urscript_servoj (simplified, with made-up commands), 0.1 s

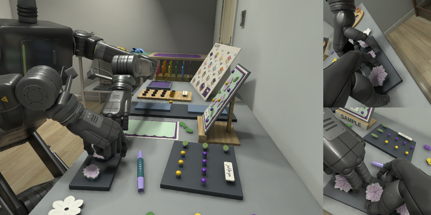R joints 78 45 -65 91 86 -61 15, 572 -142 30, -20 28 -94, 86 51 -3, 44, tips 15 7 124, 15 87 125, 6 44 75, -10 41 66, -22 39 60. L joints 83 18 -74 91 71 -60 5, 524 -76 24, 3 -5 -100, -42 90 -6, 68, tips 15 -6 125, 24 -87 125, 7 -90 126, -10 -40 66, -22 -39 59. Torso joints 180. Base. Camera 956 -507 325, -50 80 -32, 84 54 3
right: servoj([1.3618, 0.7885, -1.1345, 1.5812, 1.4977, -1.0619, 0.2694])
right: rq_move(139)
right: set_thumb([0.015, 0.007, 0.124])
right: set_index([0.015, 0.087, 0.125])
right: set_middle([0.006, 0.044, 0.075])
right: set_ring([-0.010, 0.041, 0.066])
right: set_little([-0.022, 0.039, 0.060])
left: servoj([1.4492, 0.3205, -1.3002, 1.5946, 1.2315, -1.0447, 0.0895])
left: rq_move(75)
left: set_thumb([0.015, -0.006, 0.125])
left: set_index([0.024, -0.087, 0.125])
left: set_middle([0.007, -0.090, 0.126])
left: set_ring([-0.010, -0.040, 0.066])
left: set_little([-0.022, -0.039, 0.059])
set_torso([0.180])
set_base([0.000, 0.000, 0.0000])

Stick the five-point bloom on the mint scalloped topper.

right: servoj([1.3784, 0.7570, -1.1488, 1.5405, 1.4947, -1.0951, 0.2692])
right: rq_move(127)
right: set_thumb([0.015, 0.002, 0.124])
right: set_index([0.015, 0.092, 0.125])
right: set_middle([0.006, 0.044, 0.074])
right: set_ring([-0.010, 0.041, 0.065])
right: set_little([-0.022, 0.040, 0.060])
left: servoj([1.4468, 0.3137, -1.3083, 1.5819, 1.2383, -1.0551, 0.0846])
left: set_thumb([0.015, -0.007, 0.125])
left: set_middle([0.007, -0.090, 0.127])
left: set_ring([-0.010, -0.041, 0.066])
left: set_little([-0.021, -0.039, 0.060])
set_base([0.000, 0.000, 0.0003])
